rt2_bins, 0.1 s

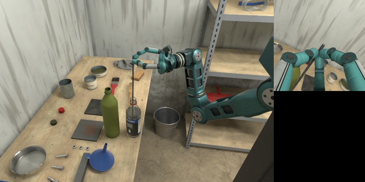R 251 474 443, -2 100 0, 100 2 0, 2, tips 0 -11 153, 7 4 150, -7 4 151. Camera -454 365 820, 79 12 -60, 15 -99 0

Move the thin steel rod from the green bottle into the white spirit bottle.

0 128 128 121 128 128 128 255 128 128 128 128 128 128 128 128 128
